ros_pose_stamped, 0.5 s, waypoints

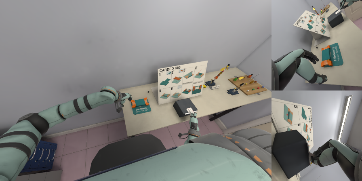R 213 -474 84, 58 -71 -39, 56 0 83, 0, tips 13 33 104, 20 42 105, 3 41 105. L 391 -41 142, 0 1 -100, -53 85 1, 48, tips 13 -9 104, 18 -69 105, 4 -70 105. Base. Head -15 51. Camera 79 -20 682, 58 -16 -80, -26 -97 1
right_pose: {position: {x: 0.2133, y: -0.4744, z: 0.0839}, orientation: {x: 0.706, y: 0.445, z: 0.066, w: 0.548}}
right_gripper: {position: 0.0000}
right_thumb: {thumb_x: 0.0131, thumb_y: 0.0333, thumb_z: 0.1041}
right_index: {index_x: 0.0196, index_y: 0.0419, index_z: 0.1055}
right_middle: {middle_x: 0.0029, middle_y: 0.0409, middle_z: 0.1048}
left_pose: {position: {x: 0.3910, y: -0.0415, z: 0.1422}, orientation: {x: -0.276, y: 0.961, z: 0.006, w: 0.002}}
left_gripper: {position: 0.0480}
left_thumb: {thumb_x: 0.0127, thumb_y: -0.0088, thumb_z: 0.1044}
left_index: {index_x: 0.0180, index_y: -0.0694, index_z: 0.1051}
left_middle: {middle_x: 0.0038, middle_y: -0.0696, middle_z: 0.1049}
base: {forward: 0.0000, left: 0.0000, turn_left: 0.000}
head: {pan: -0.260, tilt: 0.891}

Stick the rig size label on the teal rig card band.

right_pose: {position: {x: 0.2140, y: -0.4743, z: 0.0860}, orientation: {x: 0.708, y: 0.459, z: 0.047, w: 0.535}}
right_thumb: {thumb_x: 0.0147, thumb_y: 0.0477, thumb_z: 0.0984}
right_index: {index_x: 0.0162, index_y: 0.0291, index_z: 0.0993}
right_middle: {middle_x: 0.0039, middle_y: 0.0369, middle_z: 0.1018}
left_pose: {position: {x: 0.3911, y: -0.0417, z: 0.1422}, orientation: {x: -0.276, y: 0.961, z: 0.006, w: 0.002}}
left_gripper: {position: 0.0478}
left_thumb: {thumb_x: 0.0128, thumb_y: -0.0090, thumb_z: 0.1046}
left_index: {index_x: 0.0179, index_y: -0.0690, index_z: 0.1051}
left_middle: {middle_x: 0.0038, middle_y: -0.0696, middle_z: 0.1048}
base: {forward: 0.0001, left: 0.0002, turn_left: 0.000}
